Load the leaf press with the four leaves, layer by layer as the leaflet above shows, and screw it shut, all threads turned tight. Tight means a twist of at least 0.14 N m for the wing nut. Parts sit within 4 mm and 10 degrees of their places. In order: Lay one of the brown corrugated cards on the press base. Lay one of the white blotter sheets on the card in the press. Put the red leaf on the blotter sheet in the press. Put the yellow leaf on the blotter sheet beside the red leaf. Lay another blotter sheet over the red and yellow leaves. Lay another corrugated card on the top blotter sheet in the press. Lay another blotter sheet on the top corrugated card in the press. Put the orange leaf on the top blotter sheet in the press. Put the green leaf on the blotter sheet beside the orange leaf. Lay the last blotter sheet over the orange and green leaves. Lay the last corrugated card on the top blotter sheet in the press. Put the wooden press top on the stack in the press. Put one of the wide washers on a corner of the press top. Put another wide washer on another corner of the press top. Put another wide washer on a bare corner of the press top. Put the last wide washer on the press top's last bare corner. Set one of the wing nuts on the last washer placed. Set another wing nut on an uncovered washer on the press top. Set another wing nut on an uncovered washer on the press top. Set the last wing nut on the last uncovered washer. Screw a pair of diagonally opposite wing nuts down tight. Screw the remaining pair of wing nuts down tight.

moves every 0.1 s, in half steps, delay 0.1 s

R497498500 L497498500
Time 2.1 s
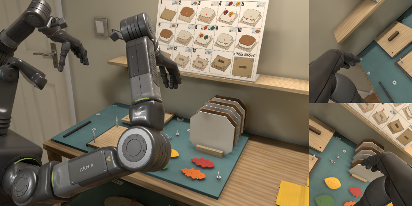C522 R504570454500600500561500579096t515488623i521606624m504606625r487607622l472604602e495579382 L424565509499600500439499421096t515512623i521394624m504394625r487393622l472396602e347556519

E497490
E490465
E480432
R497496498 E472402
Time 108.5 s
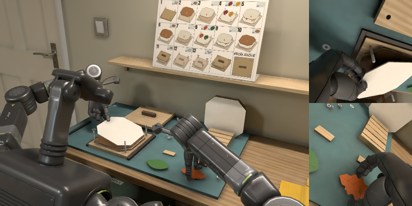C522 R532633437500600500549500587059t515510624i524584626m506584625r490540566l478539560e563604351 L454621503544523413523404486000t515459624i524447625m506447624r490458556l478458551e372598499

hold
hold
hold
Rt500505500i500495500m500495500 L501498497510502506500t501491497i499504498m500504498
L502496495521504513500t500499500i500501500m500501500
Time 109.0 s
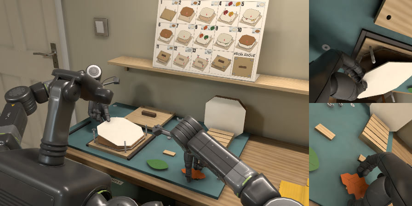C522 R532634437500600500549500587058t515510624i524583626m506583625r490540566l478539560e563604351 L454621503544524413523404486000t515459624i524447625m506447624r490458556l478458551e372597499

Rt500505500i500495500m500495500 L502496492529504516500t500501500i500499500m500499500
R499498498t500504500i500495500m500495500 L501496490533506518500t500501500i500498500m500498500
Rt500504500i500494500m500495500 L502498492536506519500t500502499m500498499
Rt500499500i500494500m500501500 L502498492536506519500t500503500i500497500m500498500
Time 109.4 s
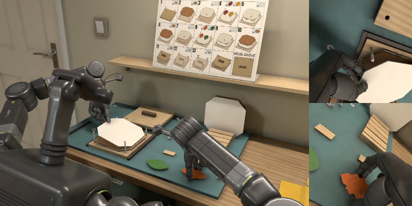C522 R532634437500600500549500587047t515515624i524576626m506578626r490540566l478539560e563604351 L454621502536547419534413465001t515461624i524445625m506444625r490458556l478458551e375590497

Rt500501500i500500499m500500499r500500499l501500499 L501500493536506519500t500510500i500492500m500492500r500500503l500501503
L499500494534506520500t500514501i500486501m500486501r500501504
R499494498i500501500m500499500 L497500495534506520500t500514500i500486500m500486500r501503504l501502505e521466488
R497488499r500500499l500500499 L495500496533504518500t500509500r500501505l501501503
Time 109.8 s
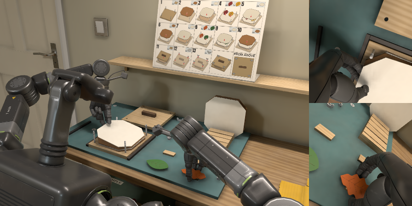C522 R532634437500600500549500587048t515514625i524576625m506578625r490540565l479539559e563604351 L454623501525570433543430443024t515472624i524433626m506433625r490459559l478459554e378584495

R488476507502492499500 L487500501526504513500r500500504l500500503
R474464519500482500500 L477500508516502507500r500499503l500500502
R452452536500468500500e499466544 L478498510506502503500r500500502
R434444551500456500500e498458558 L483494507r500500502l500500501
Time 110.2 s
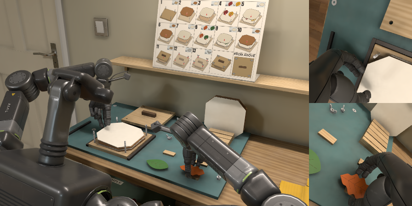C522 R529629440500600500541500591048t515514625i524576626m506578625r490540565l479539558e563600356 L451623503517582445547444432036t515479624i524427625m506427625r490459564l478460558e378581494

R421450560500448500500e495460576 L487480505500500500500l500500501
R411460566501444502500e493466585 L487464505r500500501
R405478572501442502500e488476596 L489446504499500498500
R403488576500440500500e483482601 L488436502495502496500l501501501
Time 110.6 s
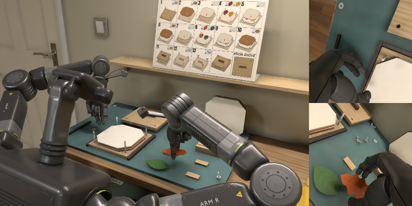C522 R512620453500600500505500600048t515514625i524576626m506578625r490540565l479539558e561592373 L448619504517582445547444432037t514479624i524427625m506427625r490459566l478460559e377579492

R401496577500440500500 L479436507491502489500
R403496576503442501500 L466450512485504481500e468502495
R403496576503442501500 L452468520476506470500
R402496574501442502500 L442482523470508464500
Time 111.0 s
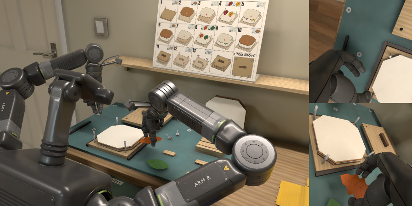C522 R492619469500600500462500593048t515514625i524576626m506578625r490540565l479539558e555590396 L444607506523575438539434436037t514479624i524427625m506427625r490459566l479461559e370579491

R401498577501442502500e442514613 L439490525468508463500
R404496575503442501500e430510608 L447492523471508466500
R409494570503444501500 L462492514478506473500
R418496562501450502500 L476496507487504485500
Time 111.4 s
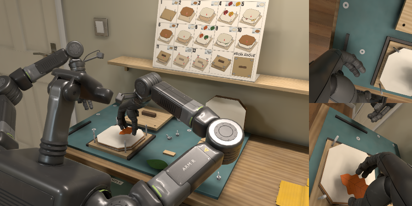C522 R471618485500600500427500569048t515514625i524576626m506578625r490540565l479539558e540592419 L432604511536552422516415451037t514479624i524427625m506427625r490459566l479461559e359588492

R442496544500464500500 L491496500493502492500
R465498524502478499500
R486496508503490501500
hold
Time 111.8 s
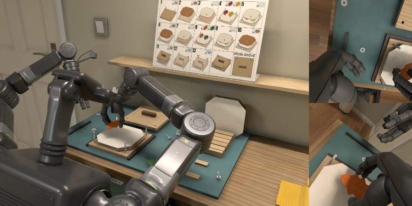C522 R460618494500600500413500550048t515514625i524576626m506578625r490540565l479539558e531595429 L430604512538546420511412455037t514479624i524427625m506427625r490459566l479461559e358589492

hold
hold
hold
hold
hold
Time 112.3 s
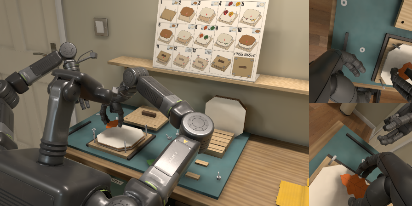C522 R460618494500600500413500550048t515514625i524576626m506578625r490540565l479539558e531595429 L430604511538546420511412454037t514479624i524427625m506427625r490459566l479461559e358589492

R503498496 L503496496
hold
R503498496
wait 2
R501504497
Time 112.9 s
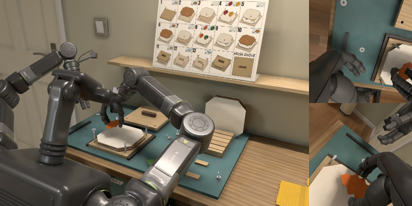C522 R461618494500600500413500550048t515514625i524576626m506578625r490540565l479539558e531595429 L431604511538546420511412454037t514479624i524427625m506427625r490459566l479461559e358589492

R499512498500498500500
R499522498
R498526497500498500500
R498524497e503510501
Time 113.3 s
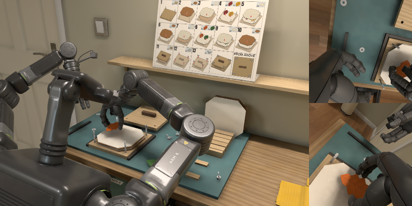C522 R460622494500600500413500549048t515514625i524576626m506578625r490540565l479539558e532597429 L431604511538546420511412454037t514479624i524427625m506427625r490459566l479461559e358589492

R499518498
R501512497
R501510497
hold
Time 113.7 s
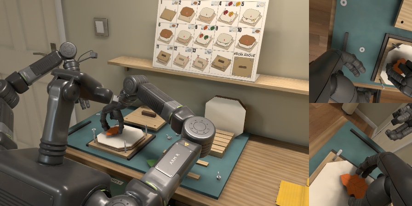C522 R460626494500600500413500548048t515514625i524576626m506578625r490540565l479539558e532598429 L430604511538546420511412454037t514479624i524427625m506427625r490459566l479461559e358589492

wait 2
Rt500501500
Rt499500500m500499500
Rt500499500i500501500m500501500
Rt500498500i500502500m500502500
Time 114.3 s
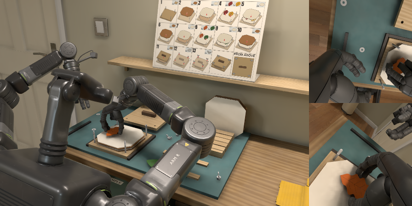C522 R460626494500600500413500548048t515514625i524576626m506578625r490540565l479539558e532599429 L431604511538546420511412454037t514479624i524427625m506427625r490459566l479461559e358589492

Rt500497500i500503500m500503500
Rt500495500i500507500m500505500
Rt500497500i500507500m500505500r500500501l500500501
hold
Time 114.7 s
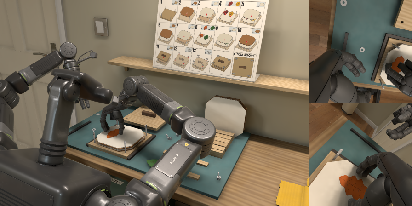C522 R460626494500600500413500548057t515510625i524582626m506582625r490540565l479539558e532598429 L431604511538546420511412454037t514479624i524427625m506427625r490459566l479461559e358589492

hold
hold
R501496497
R501494497
R505488493502504499500
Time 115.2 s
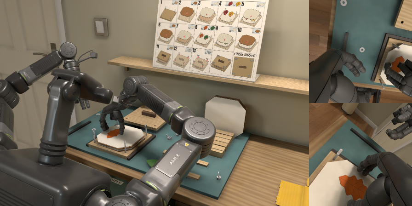C522 R460626494500600500413500549060t515509625i524585626m506584625r490540566l478539559e532598429 L431604511538546420511412454037t514479624i524427625m506427625r490459566l479461559e358589492

R512482484502512499500
R525478472500526500500
R540478457500540500500
R551480448500550500500e552466434
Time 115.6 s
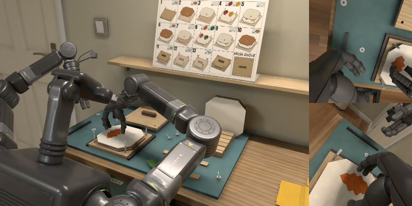C522 R465622489500600500422500563060t515509625i524585626m506584625r490540566l478539559e538594422 L430604511538546420511412454037t514479624i524427625m506427625r490459566l479461559e358589492

R553482443500554500500e549464429
R554486442500556500500e542464428
R554492442500558500500e538470428
R557494443498558501500e531472429 L501498497
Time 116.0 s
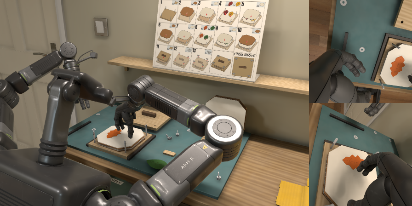C522 R476620478500600501453500588060t515509625i524585626m506584625r490540566l478539559e548587407 L431604511538546420511412455037t514479624i524427625m506427625r490459566l479461559e358589492

R556496441498558501500e528476431
R556498441500558500500e523478434
R555500439500558500500e515480441
R556510441498558501500e512486447
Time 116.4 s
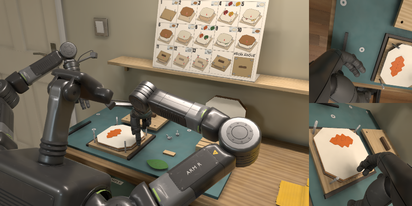C522 R488620465500600501494499600060t515509625i524585626m506584625r490540566l478539559e553582392 L431604511538546420511412454037t514479624i524427625m506427625r490459566l479461559e358589492

R555518444498560501500
R554524445500558500500
R548526447499554498500
R540524457499546498500
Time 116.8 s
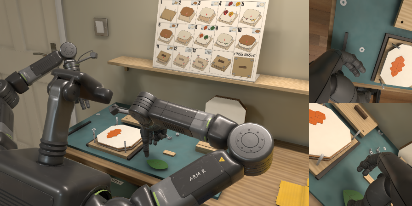C522 R499625454500600501535499594060t515509625i524585626m506584625r490540566l478539559e555581383 L431604511538546420511412454037t514479624i524427625m506427625r490459566l479461559e358589492

R527516471499532498500
R515508482500518500500
R507502492
hold
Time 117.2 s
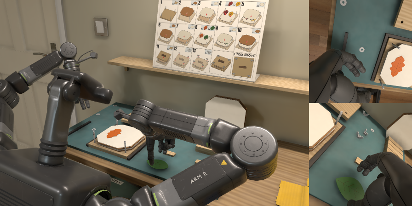C522 R503627450500600501549499587060t515509625i524585626m506584625r490540566l478539559e556581381 L431604511538546420511412454037t514479624i524427625m506427625r490459566l479461559e358589492

hold
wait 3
R497498499
hold
hold
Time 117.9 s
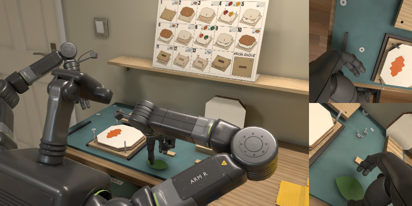C522 R503627450500600501549499587060t515509625i524585626m506584625r490540566l478539559e556581381 L431604511538546420511412454037t514479624i524427625m506427625r490459566l479461559e358589492

hold
R500504496
R500510496
R501516497
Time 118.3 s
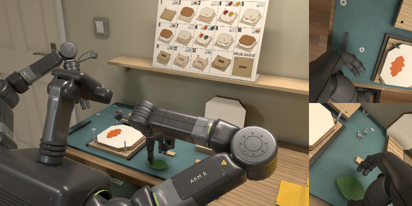C522 R503629450500600501549499587060t515509625i524585626m506584625r490540566l478539559e556581381 L431604511538546420511412454037t514479624i524427625m506427625r490459566l479461559e358589492

R501518497
R501520497e497502504
R501516497e498500501
R499512498500500500500e500504504
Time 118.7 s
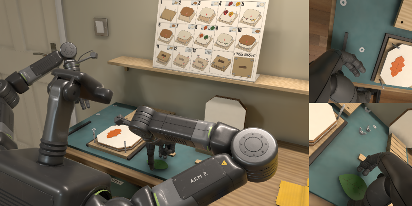C522 R503633450500600501549500587060t515509625i524585626m506584625r490540566l478539559e556582381 L431604511538546420511412454037t514479624i524427625m506427625r490459566l479461559e358589492

R499508498
hold
R501500497
hold
hold
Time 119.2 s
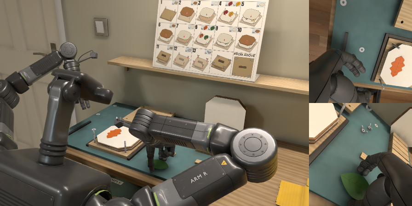C522 R503634450500600501549500587060t515509625i524585626m506584625r490540566l478539559e556583382 L431604511538546420511412454037t514479624i524427625m506427625r490459566l479461559e358589492

Rt500504500i500498500m500497500
Rt500506500i500496500m500495500
Ri500496500m500495500
Rt500504500i500495500m500495500
Rt500504500i500495500m500498500
